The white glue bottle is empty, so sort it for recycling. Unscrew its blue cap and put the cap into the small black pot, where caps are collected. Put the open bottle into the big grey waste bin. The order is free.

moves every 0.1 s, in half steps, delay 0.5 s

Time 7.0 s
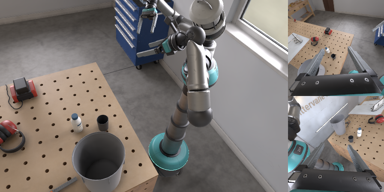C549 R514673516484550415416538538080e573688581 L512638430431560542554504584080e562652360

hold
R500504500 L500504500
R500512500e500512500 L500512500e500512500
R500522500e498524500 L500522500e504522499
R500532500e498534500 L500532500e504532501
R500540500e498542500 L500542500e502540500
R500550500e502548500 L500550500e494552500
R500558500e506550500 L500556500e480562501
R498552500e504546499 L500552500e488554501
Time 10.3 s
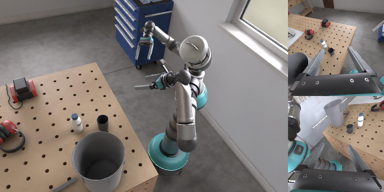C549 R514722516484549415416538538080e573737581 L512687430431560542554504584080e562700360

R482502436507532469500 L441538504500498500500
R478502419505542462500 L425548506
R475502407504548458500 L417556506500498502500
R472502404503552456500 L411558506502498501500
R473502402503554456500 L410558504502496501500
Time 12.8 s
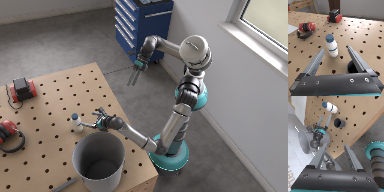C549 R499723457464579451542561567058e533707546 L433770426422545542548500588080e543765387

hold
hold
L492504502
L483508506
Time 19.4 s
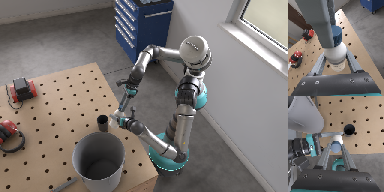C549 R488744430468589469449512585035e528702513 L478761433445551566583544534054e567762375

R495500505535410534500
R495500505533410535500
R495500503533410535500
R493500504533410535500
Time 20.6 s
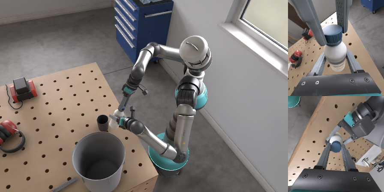C549 R489744431469590470484464408035e528698513 L477761433445552566583544535054e567761374

R498494500523434525500
R500492502515458517500
R500494502508478508500
hold
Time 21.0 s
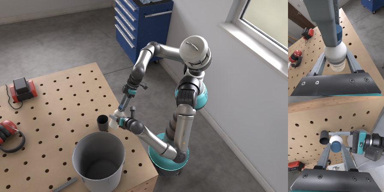C549 R488744431468590470554492416035e529697513 L477761433446552566583543535054e567761374

hold
hold
R500494500
R502490501
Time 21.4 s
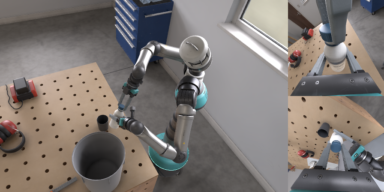C549 R488743432467589470575506434035e529697514 L477760433446551567583543535054e567761374

R505482505
R508476508498502500500
R505474511495508497500
R499476511492518494500
R484486510487534489500
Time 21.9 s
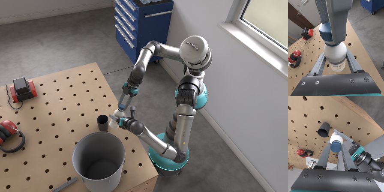C549 R489742432467590470575506434035e529696514 L477760433446551567584542535054e567761374

R469496510480550484500 L500500500500498502500
R453508512470566479500
R445514512465576476500
R441518511463578474500
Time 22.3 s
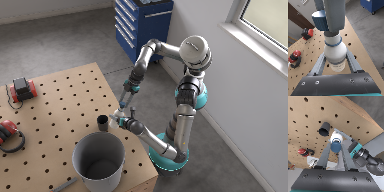C549 R489736434467589469571502429035e530694516 L477761433446551567583543535054e567761374

R442518508462580472500 L500500498
R442518508462580470500
R446520507462580470500
R453526503462578470500
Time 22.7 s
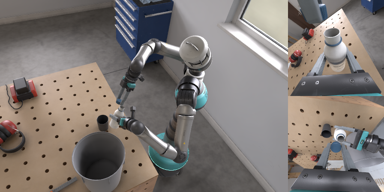C549 R482737436466588467537481409035e529696517 L478761433445551566583543536054e568762375

R463534499461578468500
R472542495459578469500
R480550493459578469500
R486556493459576467500
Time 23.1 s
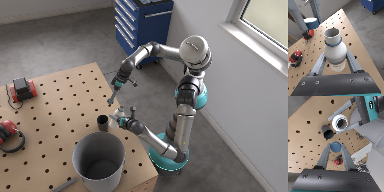C549 R469741438464586464474453416035e528701515 L477761433445551566583543536054e568762375

R489556490458576465500
R489556488458576463500
R489556488458574463500
R491558490463566466500
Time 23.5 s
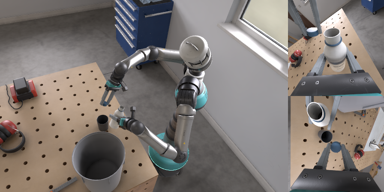C549 R461749437462583460424447463035e527708514 L477761432445551566583543536054e568762375

R492556492468556471500
R495548495476542479500
R497540497484526487500
R498528499492512494500
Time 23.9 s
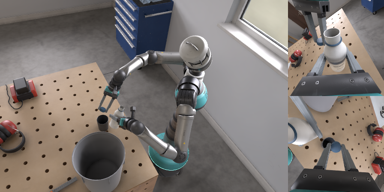C549 R458763435460580456410474534035e527717513 L477761432445551566583543536054e568762375

R500516500
R500508500
R500502500500500500500
hold
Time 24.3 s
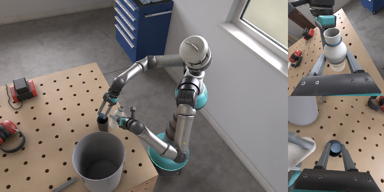C549 R457772433459579454422497563035e527724511 L477761432445551566583543536054e568762375

hold
hold
hold
R500500500500500500511
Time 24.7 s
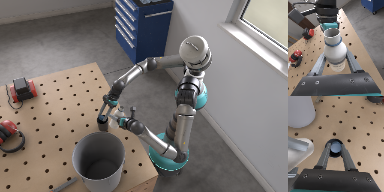C549 R457776433459579454424499565035e527726511 L477761433445551566583543536054e568762375

hold
hold
hold
hold
hold
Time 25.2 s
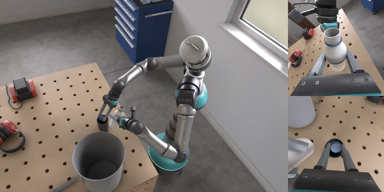C549 R457776433459579454424499565044e527726511 L477761433445551566583543536054e568762375

R500490502 L497490497501496498500
R499478502 L493480489501492498500
R494462510498500500500 L489462480501486496500
R492452518 L482446469500480494500
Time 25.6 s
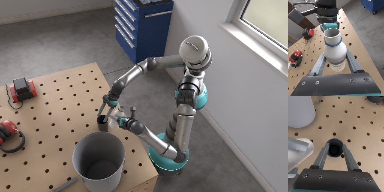C549 R457776433459579454424499565046e527726511 L477761433445551566583543536054e568762375

R487442532497500503500e498484532 L476430463500476492500
R483442539495500505534 L475420457501472489500
R483452537495500503500 L474414453501468489500
R485464531497500503500 L473414451503466489500
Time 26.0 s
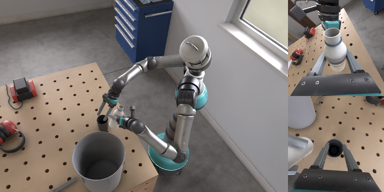C549 R456770435459578453424500566046e527724512 L476755429441552562581541543054e566760373

R490480519499500502500 L473414451504468491500
R496490509 L475414451504468491500
L479420448504468491500
R500498500 L481432441504466491500
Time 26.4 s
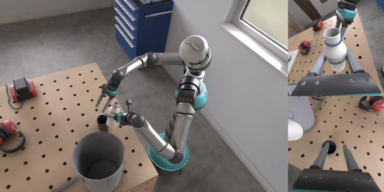C549 R453758443457575451425500566060e527720519 L470737420433556549572534560054e558749368

R500500500 L485448432504466493500
L491462422505468495500
L497478412507468496500
L499488405507466496500
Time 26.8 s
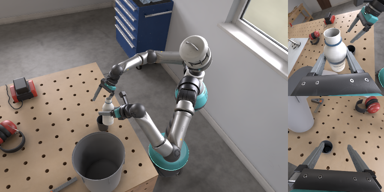C549 R452756445456575450425499566080e527719522 L465719409428560534558527577054e550732363

L500494403507466496500
L500494403505466497500
L500492403505466497500
L502494402507466496500
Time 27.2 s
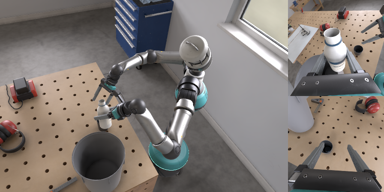C549 R452756445456575450425499566080e527719522 L463712391424562519538520590054e549725362

L505504412507470494500
L506514426504474493500
L509524444502482493500
L509530463502488493500
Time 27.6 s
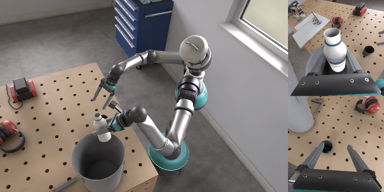C549 R452756445456575450425499566080e527719522 L463710372423564505518514597054e550726362

L508530482500494494500
L505522495500498494500
L504510499
hold
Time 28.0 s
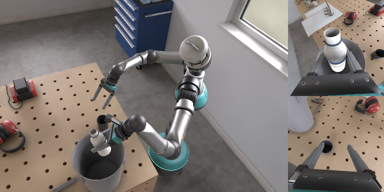C549 R452756445456575450425499566080e527719522 L465714355427568493499509600054e550726362

L500500500
hold
L498502500
L499514502500500498500
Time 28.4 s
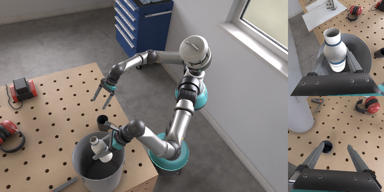C549 R452756445456575450425499566080e527719522 L466718353429570492497509600054e550728363

L499530502500500494500
L497554503503500487500e508504498
L495576503503500481500
L495588503502500477500
L495592505502500477500
L495592505502500477500
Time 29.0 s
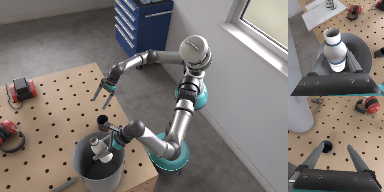C549 R452756445456575450425499566080e527719522 L465721353431572492497509600054e550730363

L495592505503500479500
L495590505503500479500
L497590503502500477500
L497580503503500479500
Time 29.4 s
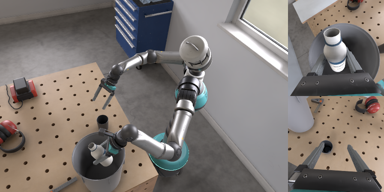C549 R452756445456575450425499566080e527719522 L464737354442581493498507600054e552731363

L497570503502500483500
L497556503501500487500
L498544500501500489500
L500530500502500493500
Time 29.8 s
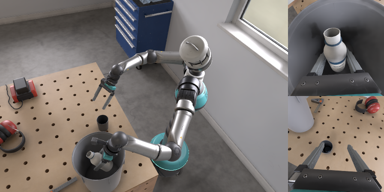C549 R452756445456575450425499566080e527719522 L462760355459591495500505600054e550729363

L500516498501500496500
L500508500
hold
hold
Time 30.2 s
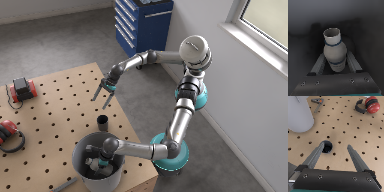C549 R452756445456575450425499566080e527719522 L461773356470595496500504600054e547720363

hold
L500500500500500500518
hold
hold
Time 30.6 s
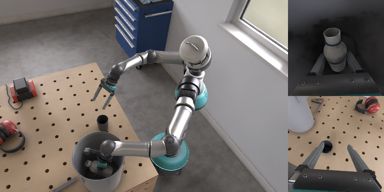C549 R452756445456575450425499566080e527719522 L461775356472596497500504600054e546715363

hold
hold
L500490502500500502500e508528498
L501476504500500506500
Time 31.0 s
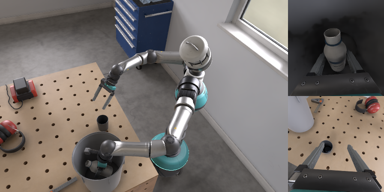C549 R452756445456575450425499566080e527719522 L461775356471596497501503600065e546715363

L500454502499500513500
L502430500498500517500
L506410499497500521500
L506396499496500526500
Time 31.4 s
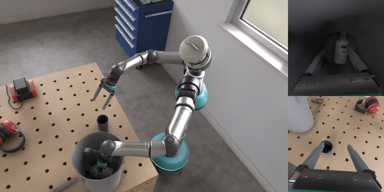C549 R452756445456575450425499566080e527719522 L461775356471596497501504600072e546717363

L505392497497500528500
L505392497497500528508
L505392497497500528500
L506392499496500526500
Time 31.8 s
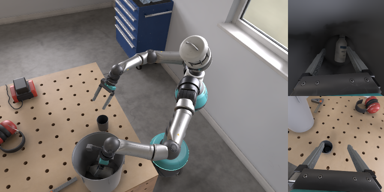C549 R452756445456575450425499566080e527719521 L462760356459591496500505600072e550729363

L504404499498500523500
L502418500497500519500
L500442500497500513500
L498466500500500508500
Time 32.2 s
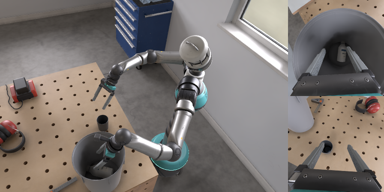C549 R452756444456575450425499566080e527719521 L464739355443582494498507600078e552732363

L498484500
hold
hold
hold
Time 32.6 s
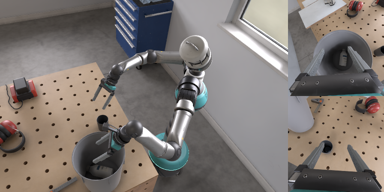C549 R452756444456575450425499566080e527719522 L465719355430571492497509600080e551728362

hold
hold
hold
hold
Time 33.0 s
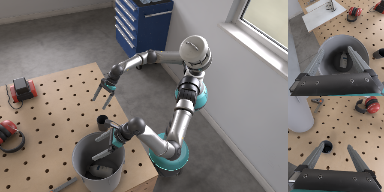C549 R452756445456575450425499566080e527719522 L465716355428569492497508600080e550727362

hold
hold
hold
hold
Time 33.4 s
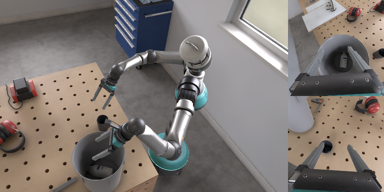C549 R452756445456575450425499566080e527719522 L465716355428569492497508600080e550727362

hold
hold
hold
hold
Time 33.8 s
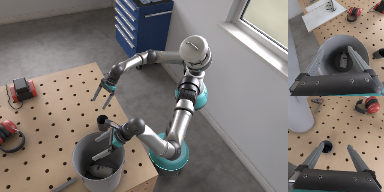C549 R452756445456575450425499566080e527719522 L465716355428569492497508600080e550727362

done
